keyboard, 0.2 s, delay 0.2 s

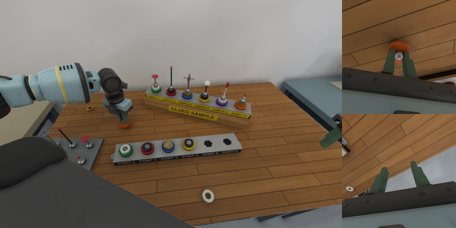R 474 342 217, 1 100 -1, 98 -1 -20, 51. L -218 476 437, 1 100 0, 92 -1 -40, 17. Base. Head 24 45. Camera 519, 0 71 71, 100 0 0

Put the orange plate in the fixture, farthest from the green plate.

L> d38 r14 s9 x17
